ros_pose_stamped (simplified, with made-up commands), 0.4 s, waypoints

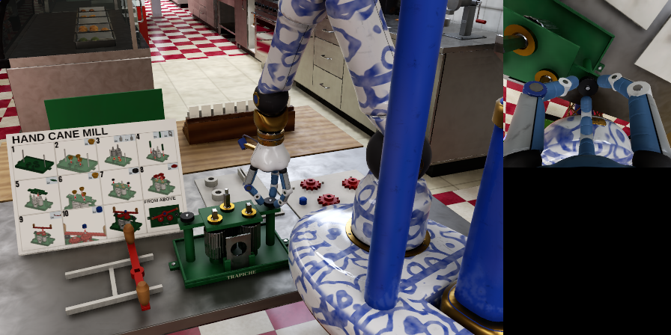R 342 79 142, 2 -1 -100, -32 -95 0, 31, tips 0 -22 145, 22 13 145, -21 11 145. Base. Camera -417 630 689, 75 -49 -44, -55 -83 -1
pose: {position: {x: 0.3418, y: 0.0792, z: 0.1424}, orientation: {x: 0.987, y: -0.162, z: 0.009, w: 0.004}}
gripper: {position: 0.0314}
thumb: {thumb_x: 0.0000, thumb_y: -0.0223, thumb_z: 0.1450}
index: {index_x: 0.0217, index_y: 0.0129, index_z: 0.1453}
middle: {middle_x: -0.0211, middle_y: 0.0106, middle_z: 0.1450}
base: {forward: 0.0000, left: 0.0000, turn_left: 0.000}

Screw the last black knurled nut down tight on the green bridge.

pose: {position: {x: 0.3405, y: 0.0779, z: 0.1437}, orientation: {x: 0.953, y: 0.304, z: 0.007, w: 0.002}}
gripper: {position: 0.0363}
thumb: {thumb_x: 0.0000, thumb_y: -0.0255, thumb_z: 0.1460}
index: {index_x: 0.0227, index_y: 0.0129, index_z: 0.1463}
middle: {middle_x: -0.0232, middle_y: 0.0128, middle_z: 0.1460}
base: {forward: 0.0001, left: 0.0001, turn_left: 0.000}
